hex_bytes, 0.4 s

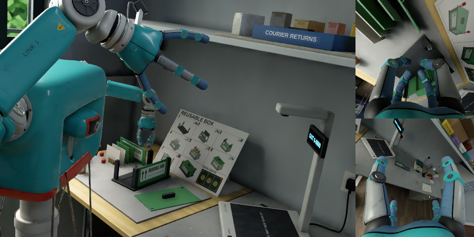R 21 105 709, 81 43 40, 42 4 -91, 126, tips 0 -73 123, 72 0 123, 0 72 123, -72 0 123. L -76 585 1703, 1 100 -4, 62 3 78, 24, tips 0 19 123, 19 0 123, 0 -19 123, -18 0 123. Base. Camera 730, 3 26 97, 99 -12 0

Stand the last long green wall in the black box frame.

800800800800800800000800800800800800800800800800800800800C83A1186D7EF846FD7D0B800800800800800800800800800800800800800800800
